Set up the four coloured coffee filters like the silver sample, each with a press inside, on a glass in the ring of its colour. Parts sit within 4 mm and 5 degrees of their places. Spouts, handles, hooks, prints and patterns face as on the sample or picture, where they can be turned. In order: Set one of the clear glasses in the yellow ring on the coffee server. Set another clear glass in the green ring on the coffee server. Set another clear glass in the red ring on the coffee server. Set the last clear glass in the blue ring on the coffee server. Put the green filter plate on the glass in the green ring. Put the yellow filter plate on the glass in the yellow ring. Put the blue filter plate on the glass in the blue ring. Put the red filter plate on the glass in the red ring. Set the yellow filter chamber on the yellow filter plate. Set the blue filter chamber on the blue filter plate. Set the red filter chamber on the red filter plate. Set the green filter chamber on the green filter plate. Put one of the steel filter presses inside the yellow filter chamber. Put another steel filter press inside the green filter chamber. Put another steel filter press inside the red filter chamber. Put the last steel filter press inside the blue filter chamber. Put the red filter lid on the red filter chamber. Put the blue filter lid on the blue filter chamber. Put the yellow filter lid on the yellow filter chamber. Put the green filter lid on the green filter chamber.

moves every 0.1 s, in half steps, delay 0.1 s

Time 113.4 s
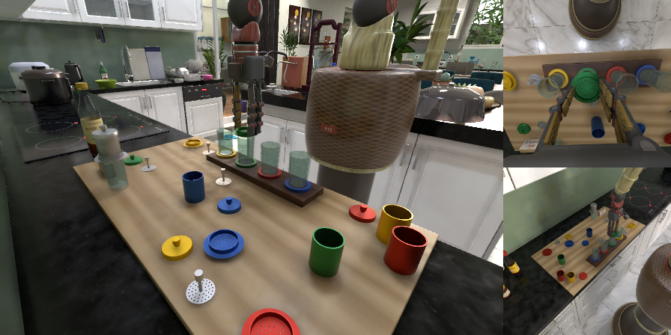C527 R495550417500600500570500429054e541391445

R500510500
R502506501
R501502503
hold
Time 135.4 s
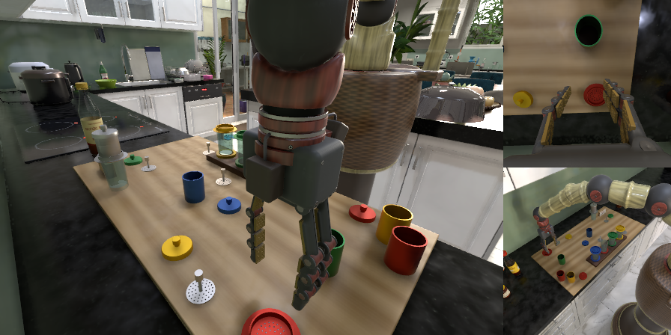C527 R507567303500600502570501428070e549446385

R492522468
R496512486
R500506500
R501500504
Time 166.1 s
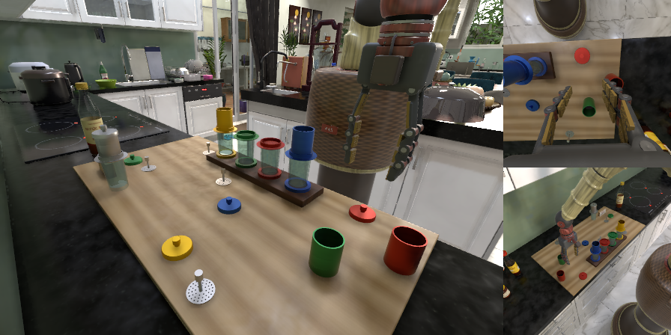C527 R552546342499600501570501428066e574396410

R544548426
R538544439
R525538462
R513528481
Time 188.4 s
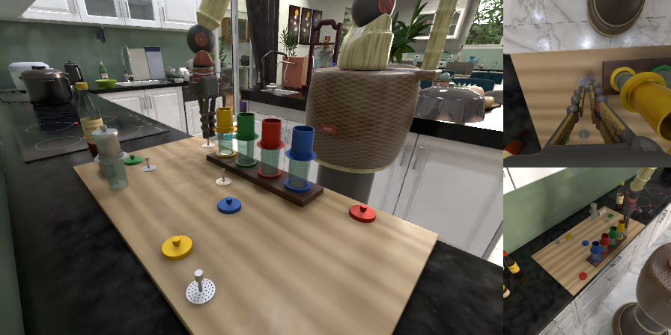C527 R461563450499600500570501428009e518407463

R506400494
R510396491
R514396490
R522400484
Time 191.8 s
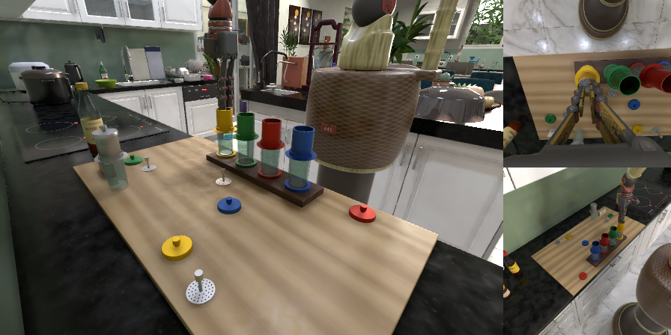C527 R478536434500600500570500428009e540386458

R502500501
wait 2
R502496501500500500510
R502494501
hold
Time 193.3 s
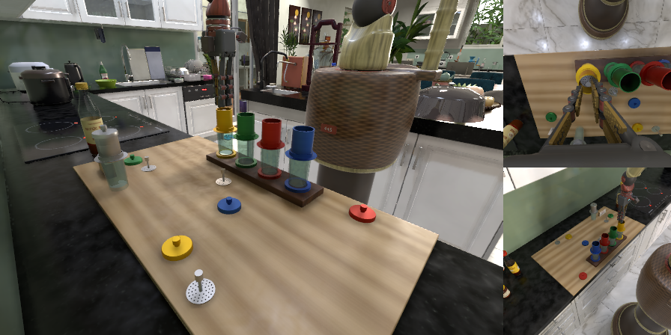C527 R476534433500600500570500428021e540385458

R417492476
R408500473
R406506472
R410508474
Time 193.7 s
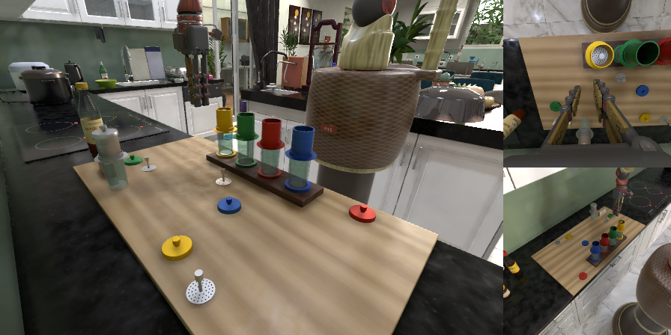C527 R457534428501600501570500428028e531392456

R412514474
R412520474
R415534476
R420548475
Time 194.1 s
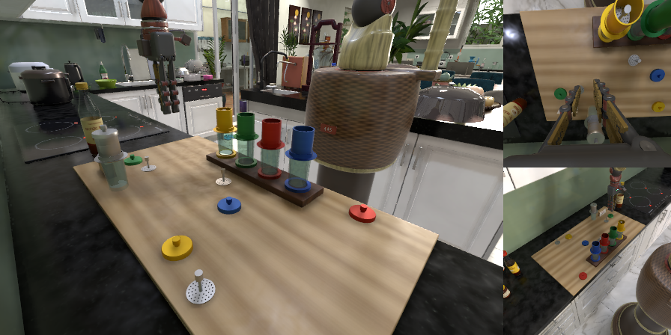C527 R436538422501600501570500428028e518404452

R433564480
R446574484
R466578488
R481574494
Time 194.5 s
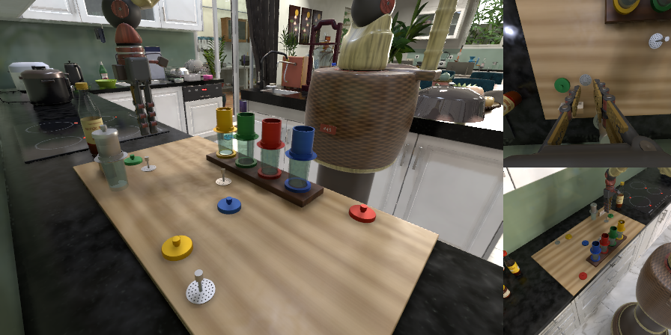C527 R422554418501600501570500428028e505423448

R492558497
R498540499
R503522499
R504514499
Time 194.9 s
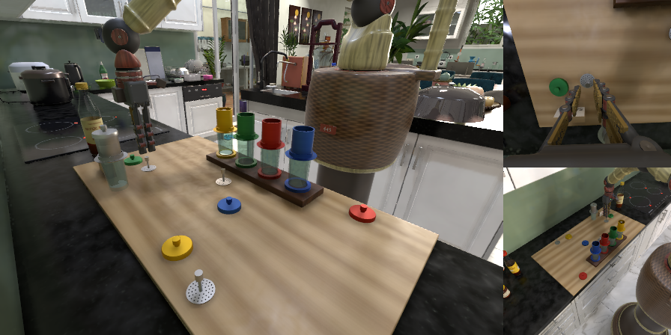C527 R420566417501600501570500428028e501435446

R503504499
hold
hold
R504496501
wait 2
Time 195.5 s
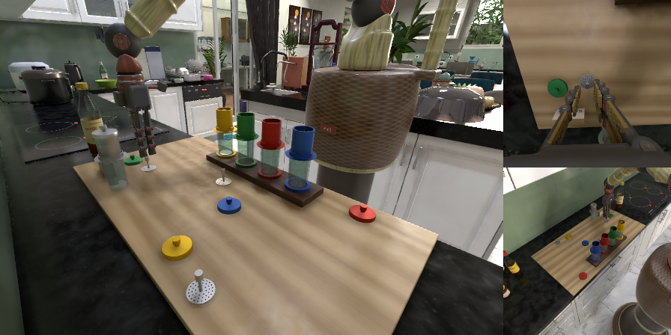C527 R420568417500600500570500428028e501436446

R504504499
R504510499
R504514499
R502512501500500500472
R504508501
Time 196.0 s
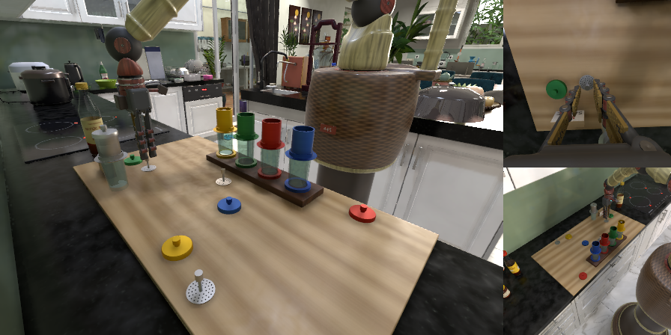C527 R420570417500600501570500428028e500438446

R504502501
hold
hold
hold
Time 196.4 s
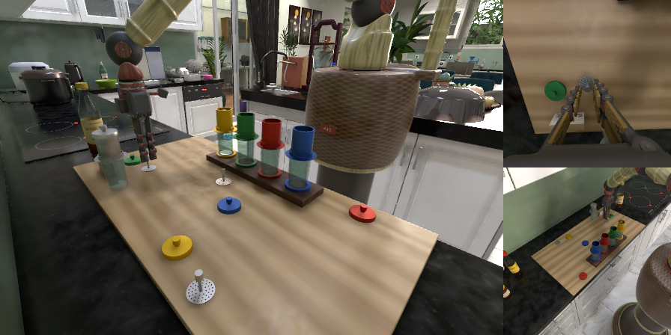C527 R420572417500600501570500428021e500439446

R503496499
hold
hold
hold
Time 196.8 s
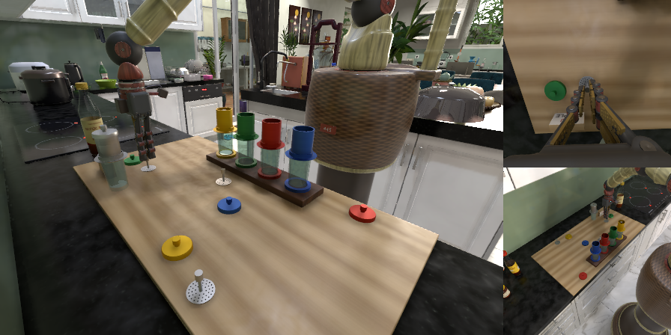C527 R420572417500600501570500428009e500439446

R506482500
R512466502
R529444501
R549432500
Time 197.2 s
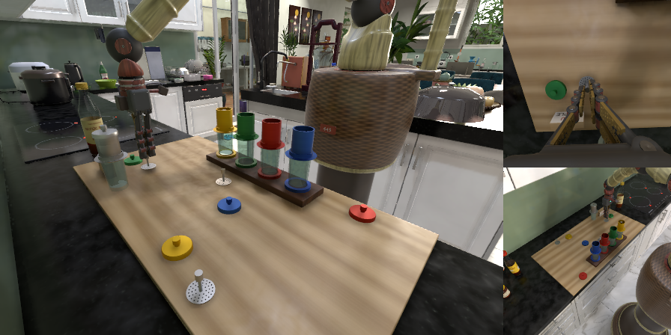C527 R420569417500600500570500428009e501436446

R568424498500500500500
R583426498
R591432499
R592436502
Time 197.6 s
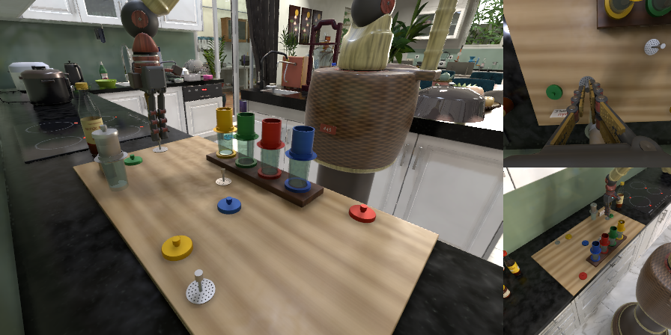C527 R434554417499600500570501428009e511417447

R593438500
R594438498
R595440500
R595438500
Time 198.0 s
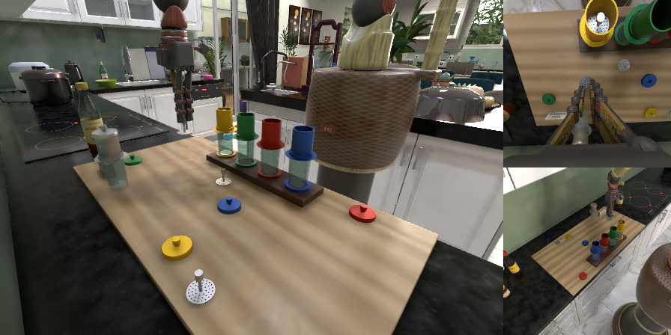C527 R454541417499600500570501428009e525400449

R595438500
R596440498
R597446499
R597454501
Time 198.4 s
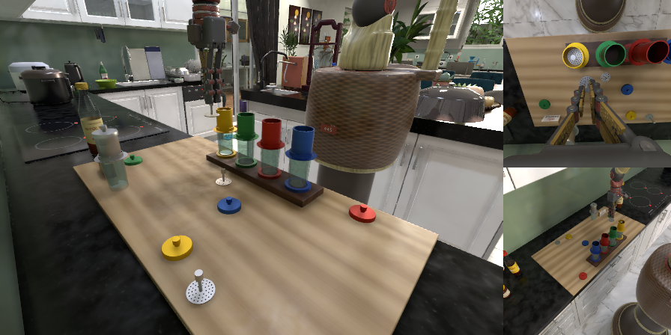C527 R476527417499600500570501428009e546383453

R584472501
R568492500
R542512500
R521522501
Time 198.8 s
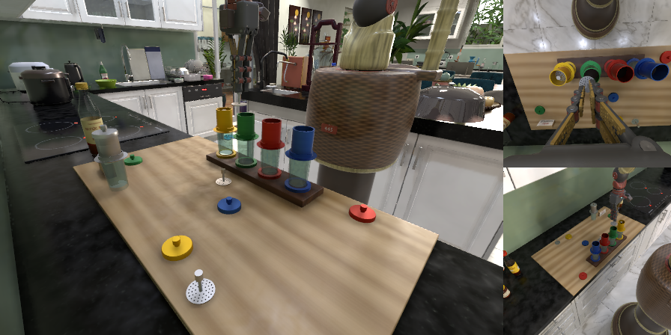C527 R492523417499600500570501428009e555378455

R508520503e483506488
R503512503
hold
hold
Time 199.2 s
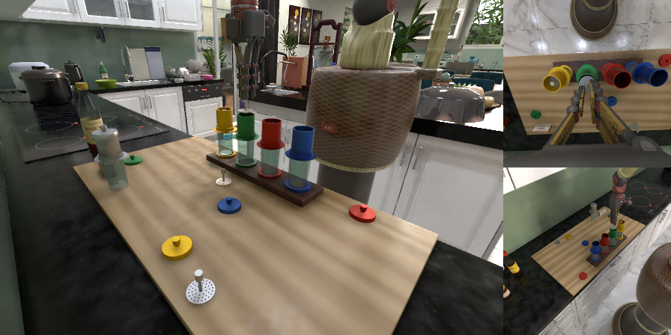C527 R494527416500600500570500428009e553378453

hold
hold
hold
hold
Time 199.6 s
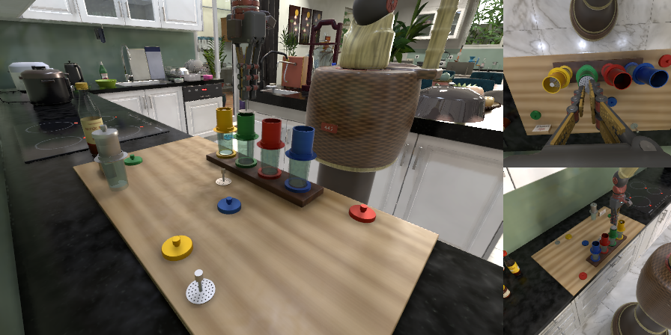C527 R495527417500600500570500428009e553378453

hold
R501498503
R501498504
hold
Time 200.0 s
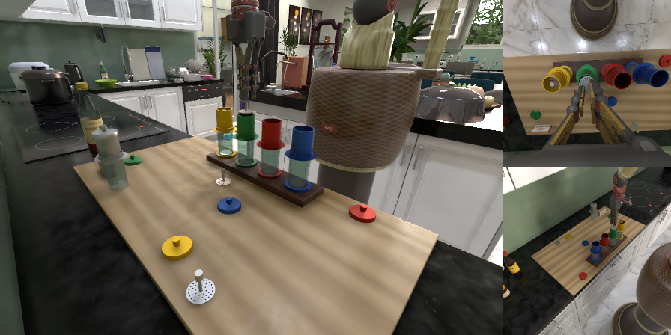C527 R495527417500600500570500428009e553379453

hold
hold
R501500503
R501504503
R502508501
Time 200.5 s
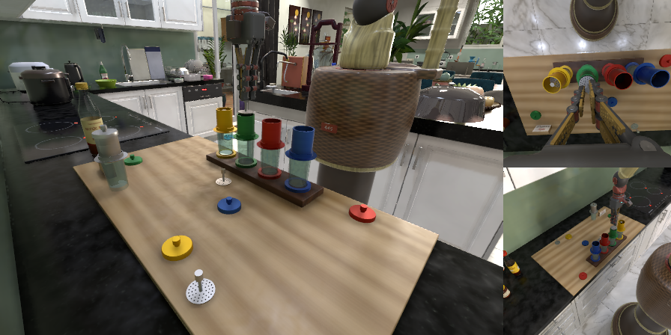C527 R495528417500600500570500428009e553379453

R500508500
R501504503
R503502503
R503500503
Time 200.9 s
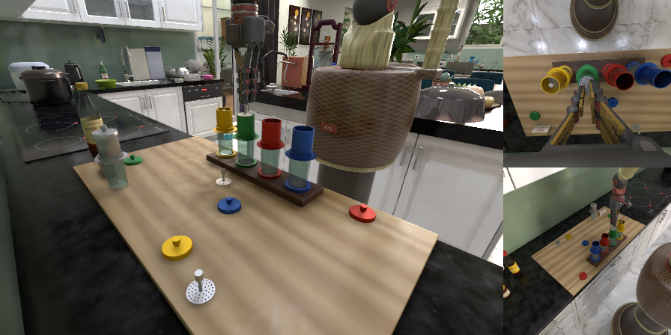C527 R494530417500600500570500428009e552380453

hold
hold
R501506503
R501516503
R501522503
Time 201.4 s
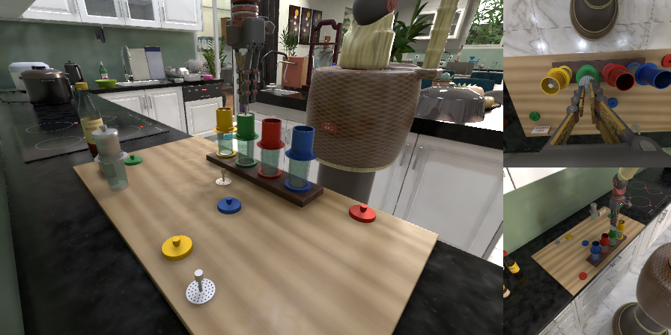C527 R495531417500600500570500428009e551380452

R499520502
R501518503
R501514503
R502508501
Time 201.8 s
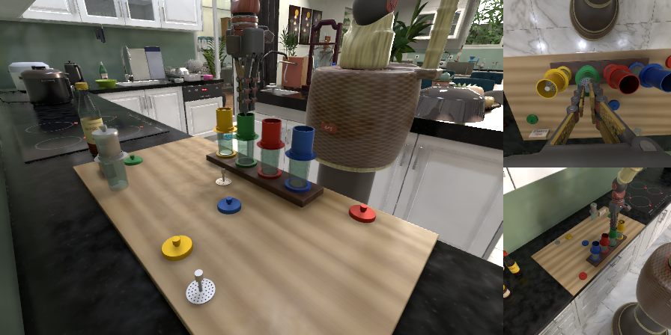C527 R494536417500600500570500428009e549383451

R502502501
hold
R501498503
hold
hold
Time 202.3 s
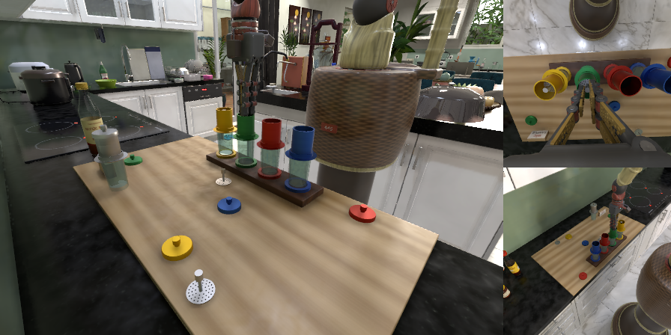C527 R495538417500600500570500428009e548384450

R501496503500500500510
R501494503
hold
hold
hold
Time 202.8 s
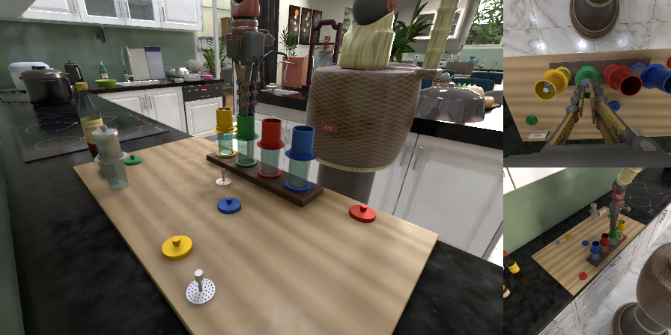C527 R494537417500600500570500428012e548384450

hold
hold
hold
R499486497500500500509
R492476487
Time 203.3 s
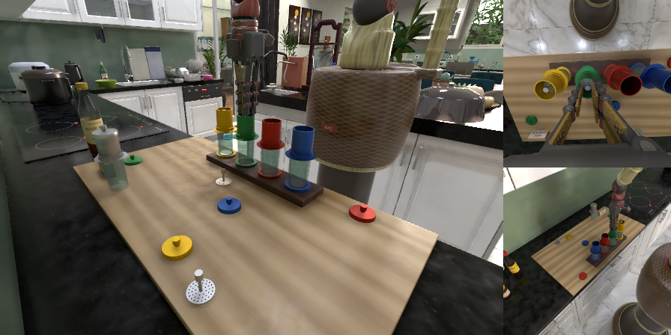C527 R495537417500600500570500428019e548384450

R474474464
R459484446
R453504438
R455528438
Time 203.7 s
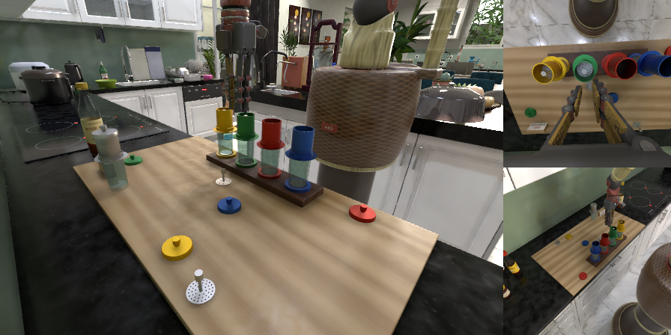C527 R488533408500600501570500428025e546384447

R465560452
R475588466
R487600483
R494598492
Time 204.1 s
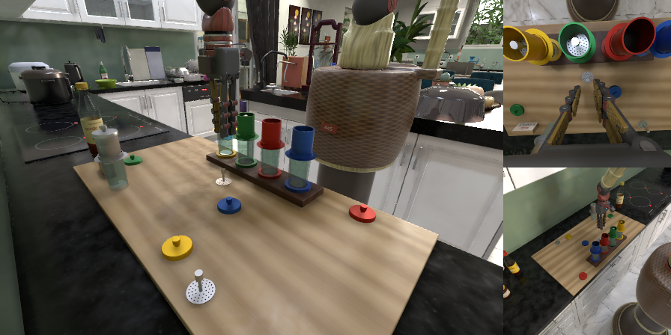C527 R480549398501600501570500428028e536396437

R499580497
R499558502
R501538504
R503524503
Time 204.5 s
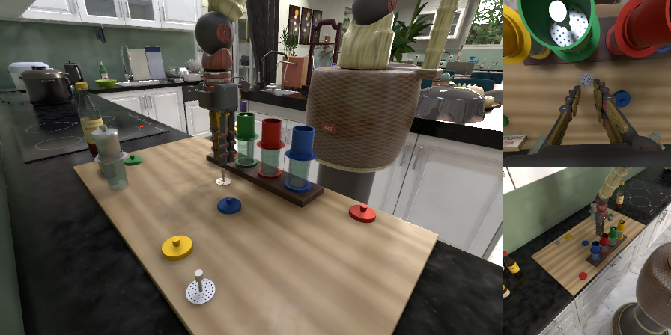C527 R479565397501600501570500428028e529409432

R501510503
hold
hold
hold
R502504501
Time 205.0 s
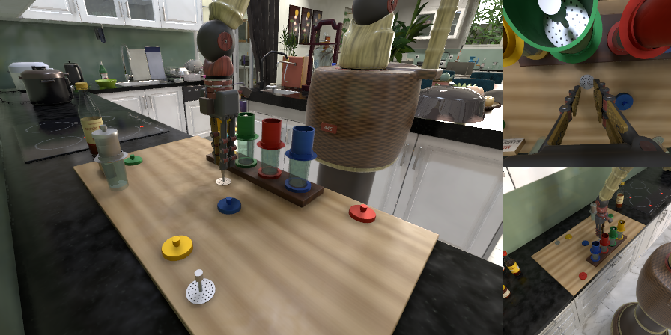C527 R480568397500600500570500428028e528411431

R502510501
R501514503
R499512502500500500472
R501508503
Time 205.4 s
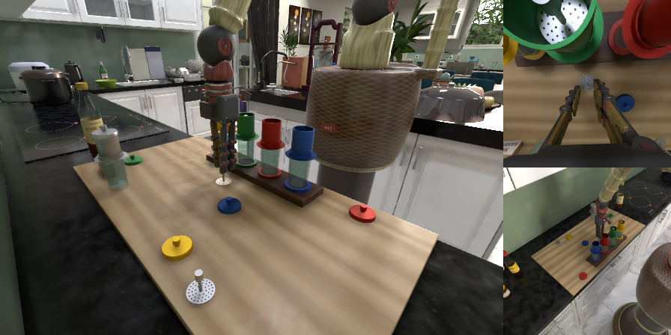C527 R480570397500600501570500428028e527413431

R501502503
R501500503
hold
hold
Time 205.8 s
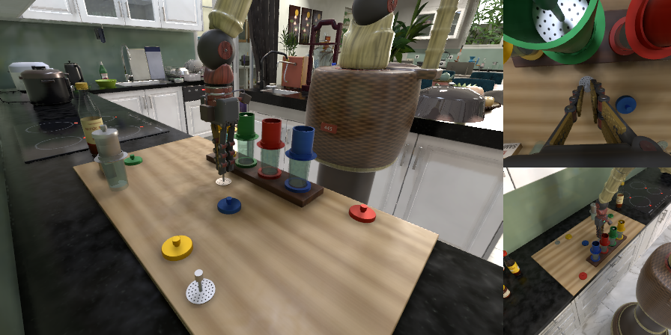C527 R480572397500600501570500428010e526414430

hold
hold
hold
R502480501
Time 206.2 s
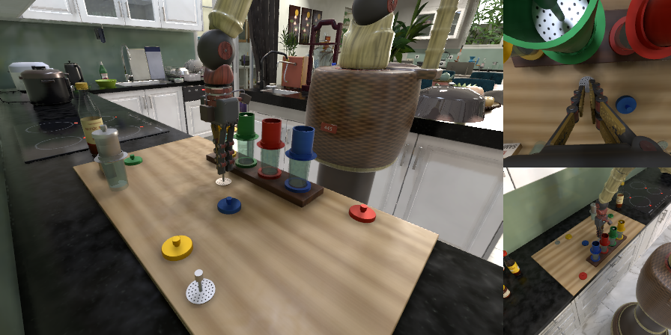C527 R480572397500600501570500428009e526414430

R502460501
R504440501
R507428504
R508412503
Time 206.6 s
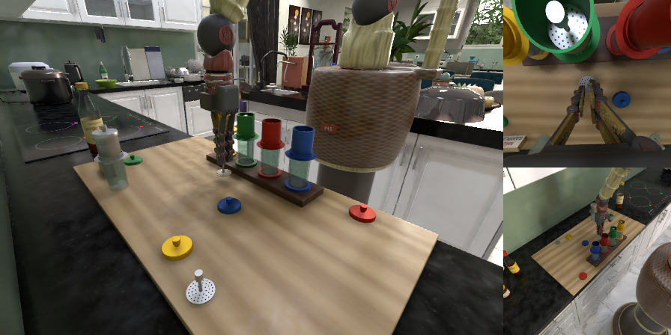C527 R480561397500600500570500428008e531406433

R511402504
R520396505
R528398505
R542404506
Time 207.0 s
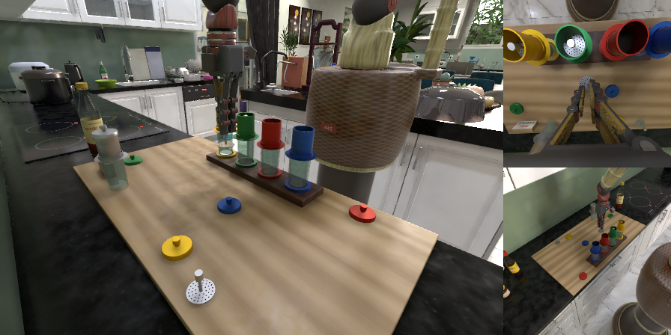C527 R483542397499600500570500428008e538395438

R559416507
R575438509
R585460510
R585480512
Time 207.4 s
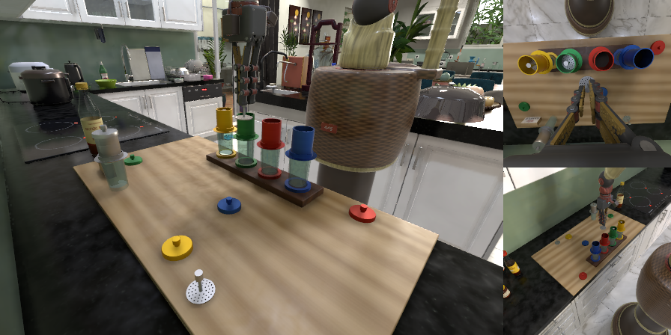C527 R496526399499600500570501428008e552382444

R575492510
R554504508
R532508506
R513510504
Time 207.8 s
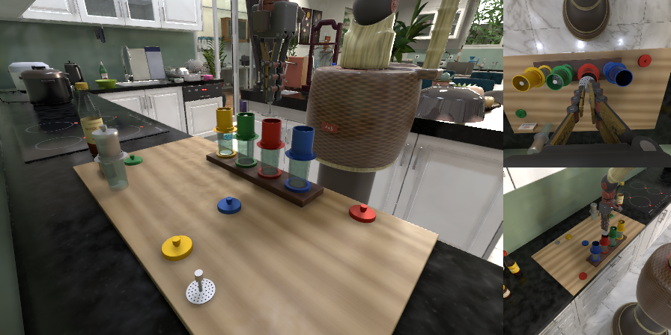C527 R511526400499600501570501428008e561377447

R503508503
hold
hold
hold
